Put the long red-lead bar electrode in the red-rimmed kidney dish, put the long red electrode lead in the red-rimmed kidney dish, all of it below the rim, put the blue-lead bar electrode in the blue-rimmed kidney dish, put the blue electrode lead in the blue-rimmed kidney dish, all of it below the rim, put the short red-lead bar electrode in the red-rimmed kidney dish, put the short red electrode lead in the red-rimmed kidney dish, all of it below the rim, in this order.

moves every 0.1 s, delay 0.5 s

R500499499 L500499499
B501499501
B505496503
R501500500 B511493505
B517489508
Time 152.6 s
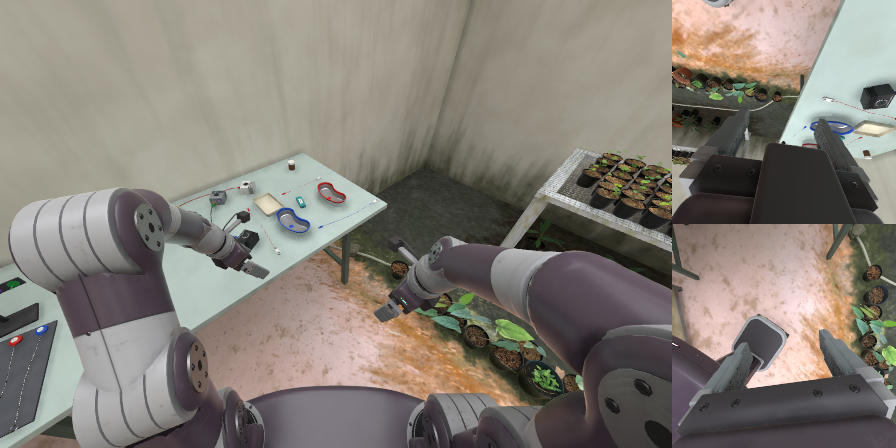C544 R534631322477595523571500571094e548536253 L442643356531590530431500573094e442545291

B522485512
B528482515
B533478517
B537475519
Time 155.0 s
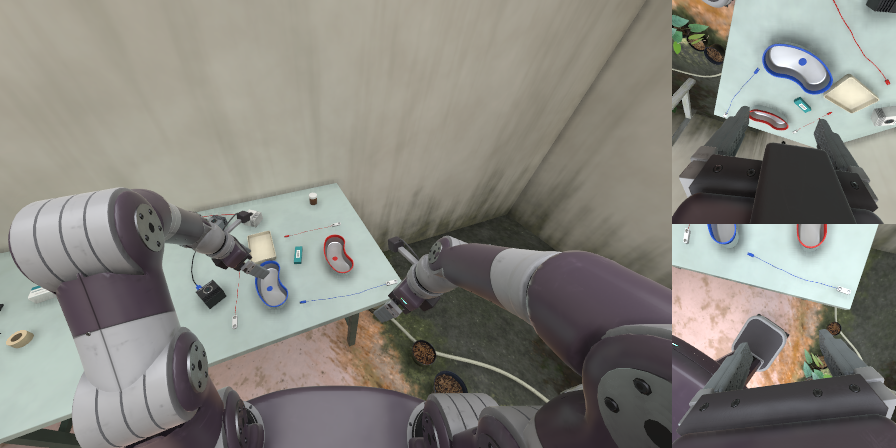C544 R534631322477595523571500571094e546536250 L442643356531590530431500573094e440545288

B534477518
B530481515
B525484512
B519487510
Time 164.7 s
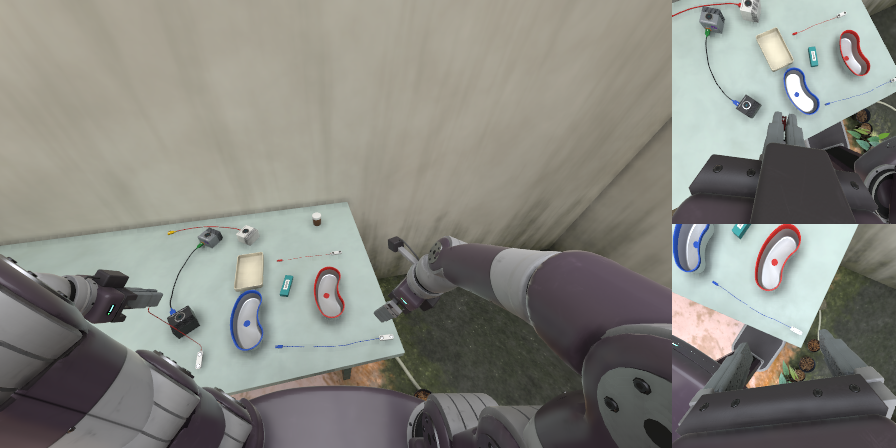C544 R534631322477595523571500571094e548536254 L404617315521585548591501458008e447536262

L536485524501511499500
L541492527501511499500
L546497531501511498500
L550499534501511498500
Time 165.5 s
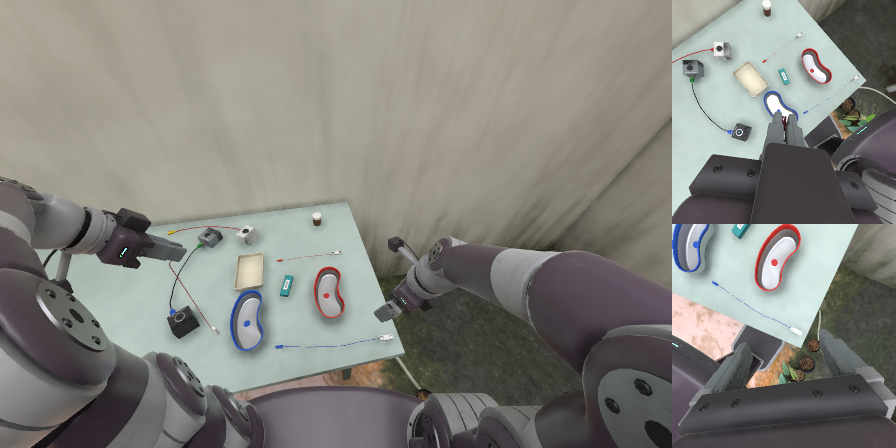C544 R534631322477595523571500571094e548536253 L425595328533585542577501436008e455535258

L557499538501513498500
L555499537501513498500
L552499535501512498500
L548499532501511498500
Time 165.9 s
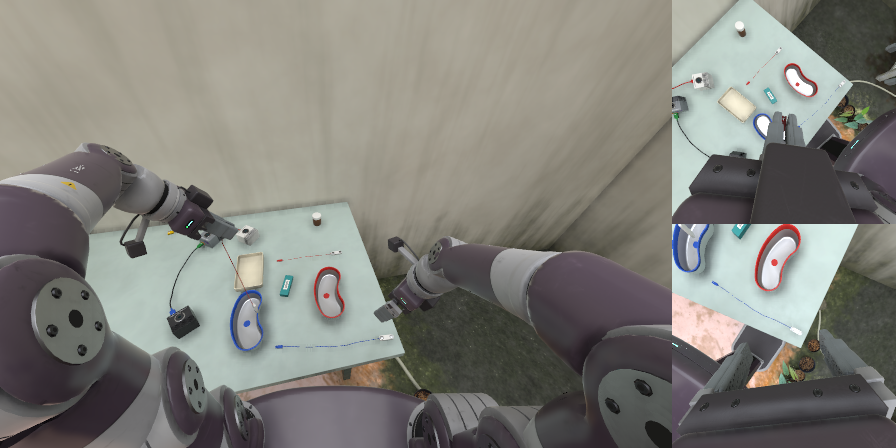C544 R534631322477595523571500571094e548536253 L450595345541585534563500422008e451535265

L543499528502509498500
L537499524501508499500
L532499520501507499500
L527500517501506499500
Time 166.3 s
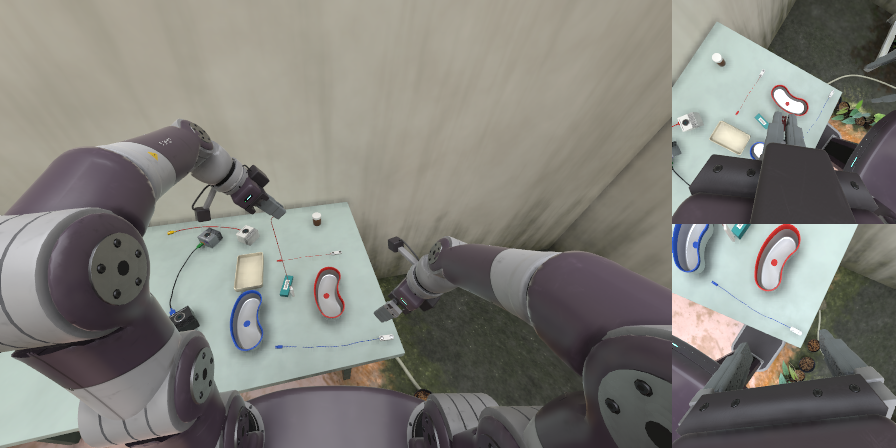C544 R534631322477595523571500571094e548536253 L473595361548584525547500412008e452538281

L522500514501505499500
L517499511501504499500
L511499507500503499500
L506499504
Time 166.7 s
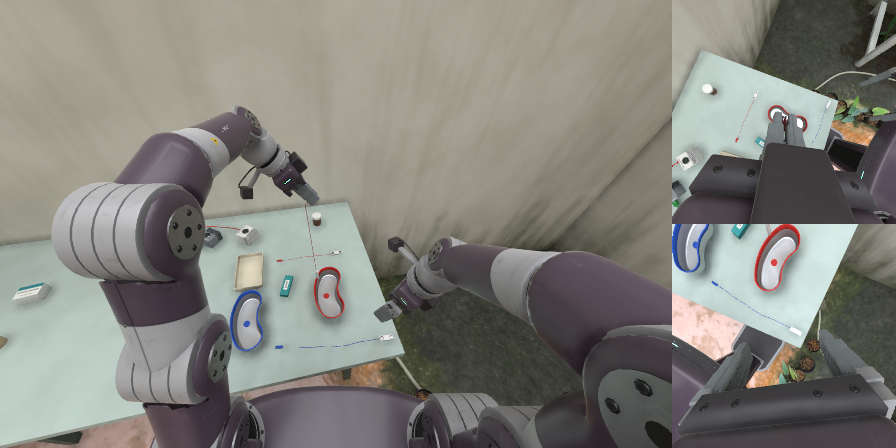C544 R534631322477595523571500571094e548536253 L488595371551584520536500407008e455542291

L503499501
hold
hold
hold
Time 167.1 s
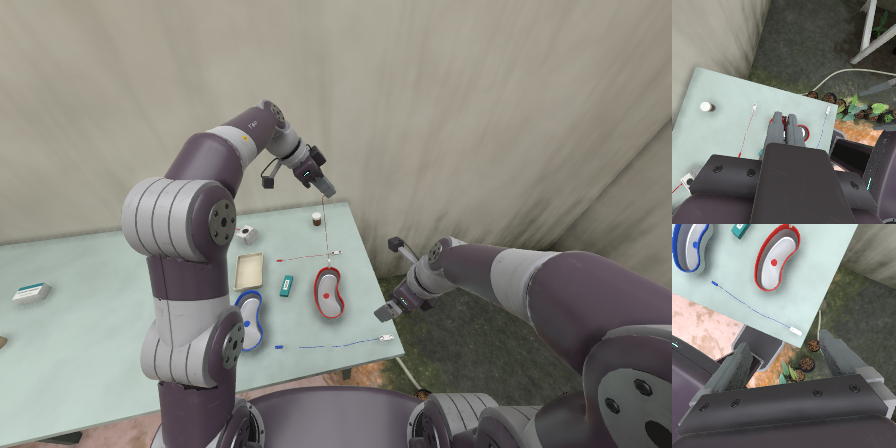C544 R534631322477595523571500571094e548536253 L497595378553583516528500404008e458547300

hold
hold
hold
L499499498
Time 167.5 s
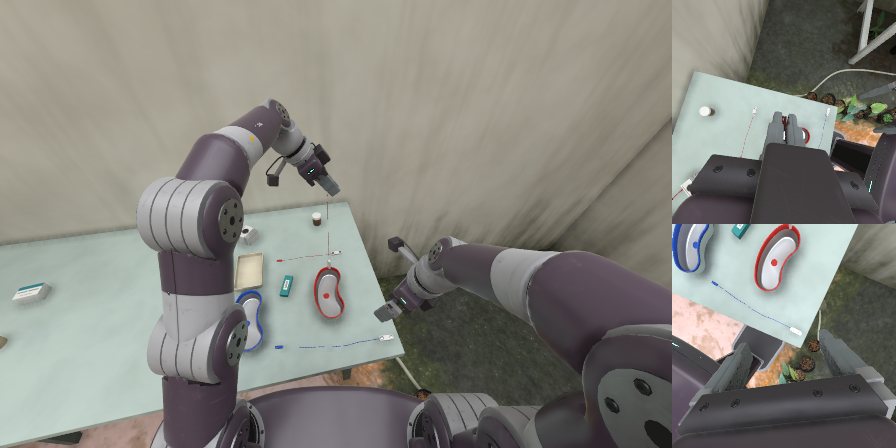C544 R534631322477595523571500571094e548536253 L499595379554583515527500404008e459548302

hold
hold
hold
hold
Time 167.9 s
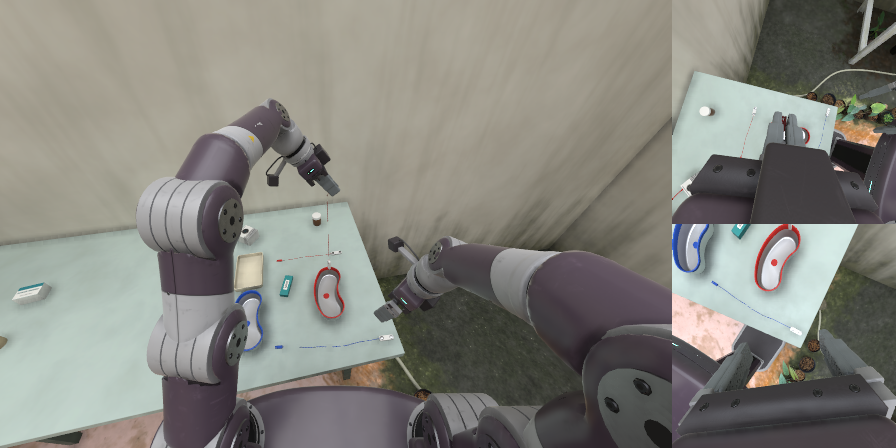C544 R534631322477595523571500571094e548536253 L499595379554583515527500404008e459549302

L500512499500501501500
L500525499
L499530499500500501500
L498526496500500502500
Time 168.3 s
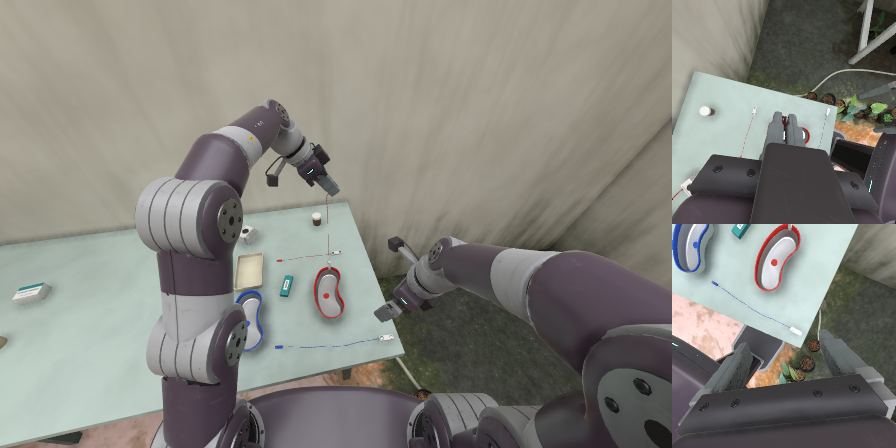C544 R534631322477595523571500571094e548536253 L499595379554583515527500404008e459548302

L495517486
L493508474
L491503464
L491502459
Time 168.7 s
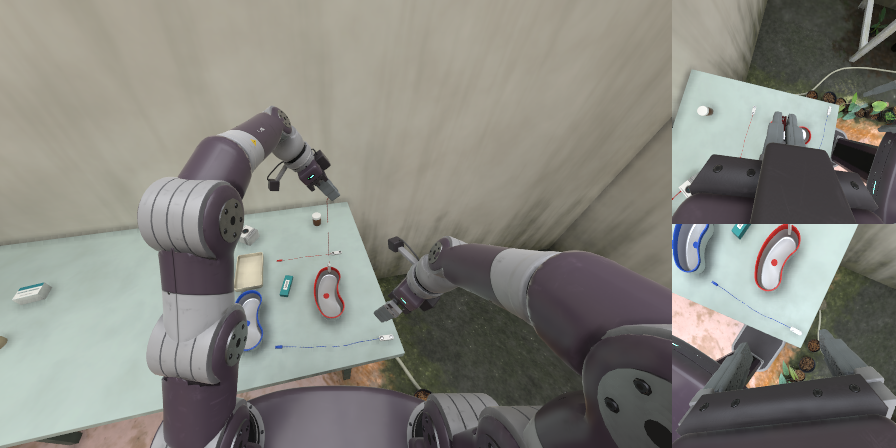C544 R534631322477595523571500571094e548536253 L499600379553583514526500404008e459549303

L493503457
L496504457499501501500
L499505457
L501508460
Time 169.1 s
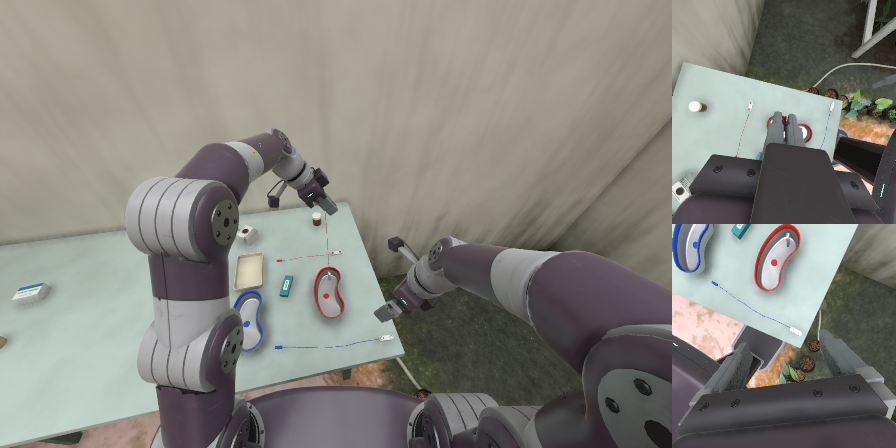C544 R534631321477595523571500571094e548536253 L497609374552584515526501404008e458546298

L503521473499501502500
L504535488498501503500
L503545499498501503500
L503548504499501503500
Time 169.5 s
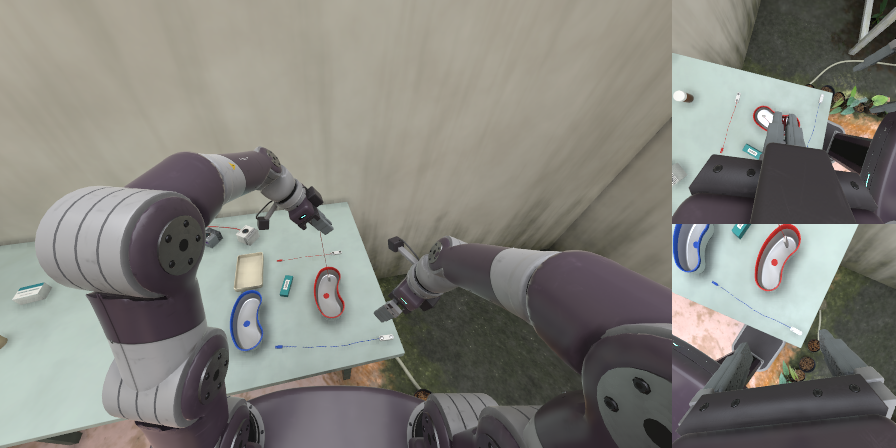C544 R534631322477595523571500571094e548536253 L495611354552584515526501404008e456538280

L513543504
L522534506501500502500
L518526517
L507522531500500501500
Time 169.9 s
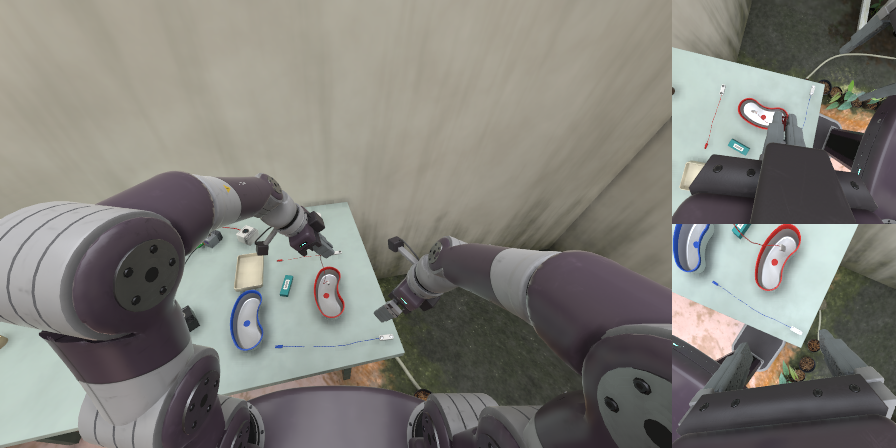C544 R534631322477595523571500571094e548536254 L496622346550586513525500403008e457539281

L494523541500501501500
L485525544
L482529544501500501500
L483533544501500502500
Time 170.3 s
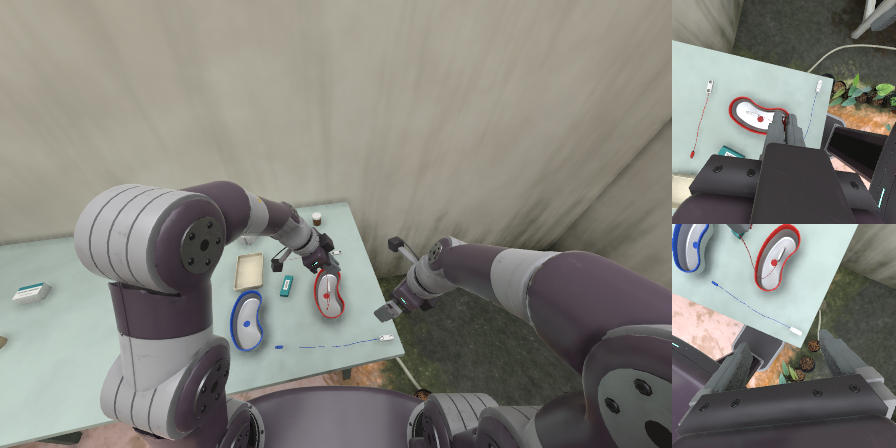C544 R534631322477595523571500571094e548536253 L501638347547587512524500403008e461542289

L492538539501500502500
L502542531501500502500
L513543516501500502500
L517541499501500502500
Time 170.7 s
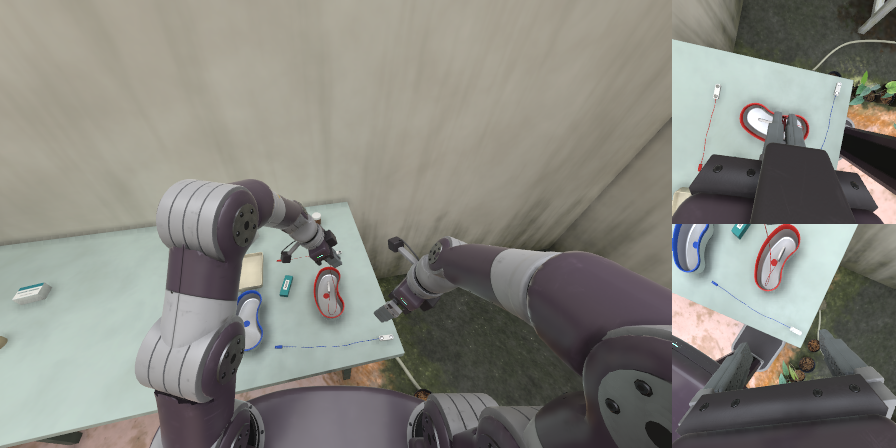C544 R534631322477595523571500571094e548536253 L500648362546588510522499403008e463552305

L499538479501501503500
L476534464
L470531455500500502500
L476529455499500502500
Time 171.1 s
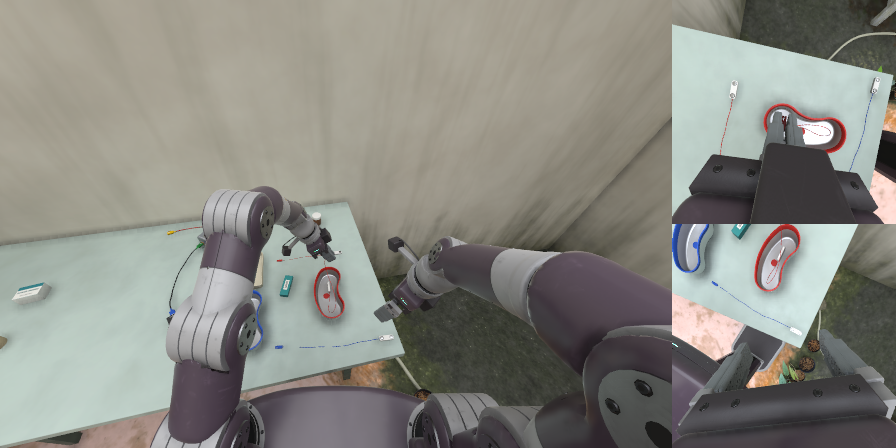C544 R534631321477595523571500571094e548536253 L497664378543590509521499402008e463567321

L487519471499501502500
hold
L500500498
hold
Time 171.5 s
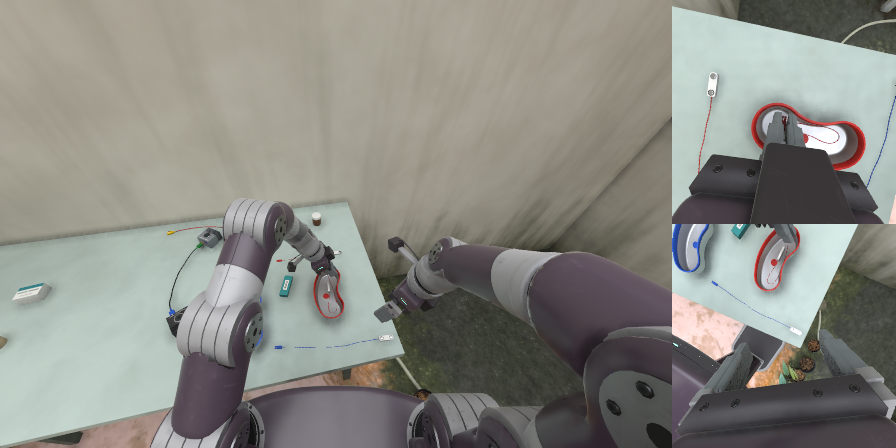C544 R533631321477595523571500571094e547536253 L496681371541591509520501402008e464573324

hold
hold
hold
L501498500
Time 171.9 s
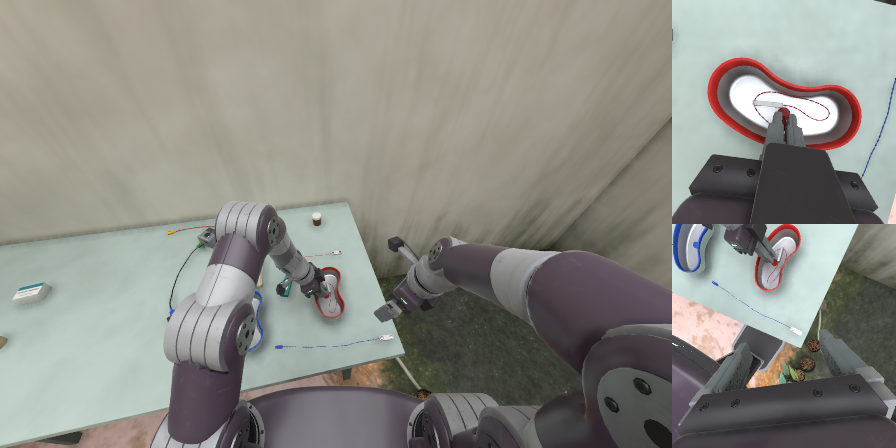C544 R534631322477595523571500571094e548536253 L490689359539592508520500402008e463574324

hold
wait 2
R511498502501505500500 L500499499500500500510
R524497504501511500500 L500497499500500500509
R534496505501515500500 L500487499
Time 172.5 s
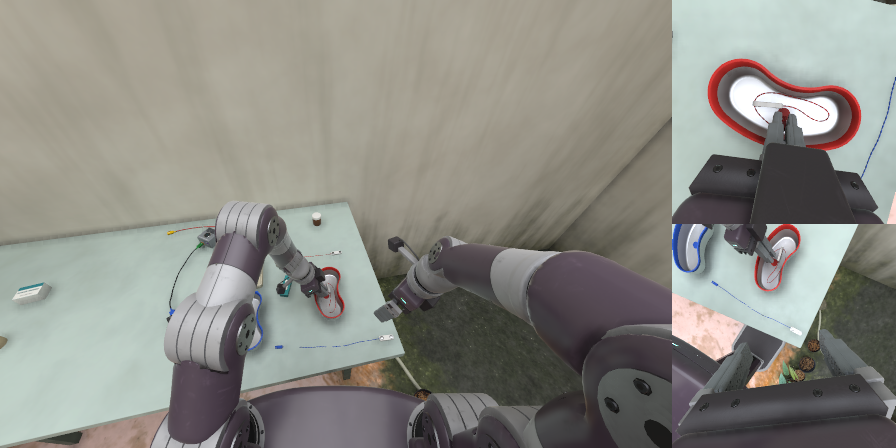C544 R534631322477595523571500571094e548536253 L490689359539592508520500402008e463574324

R540495505501518499500 L499475498
R544495503502519499500 L493465489500502500500
R543496501502519499500 L484464478500504501506
R538496498501517498500 L472477464500507502500
R531497497501514498500 L464493454499509502500
